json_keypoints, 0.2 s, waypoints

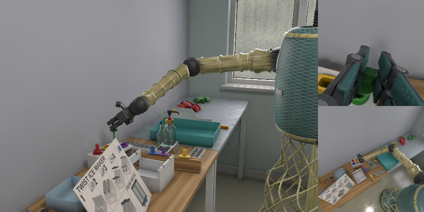R 964 -334 996, 63 -52 -58, -63 -78 1, 17. Camera 908 1301 1545, -12 -96 -27, -99 12 -1
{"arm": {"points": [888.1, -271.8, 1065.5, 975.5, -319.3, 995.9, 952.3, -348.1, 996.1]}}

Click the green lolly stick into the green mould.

{"arm": {"points": [888.2, -271.8, 1060.4, 970.3, -325.8, 990.9, 957.8, -341.3, 991.1]}}
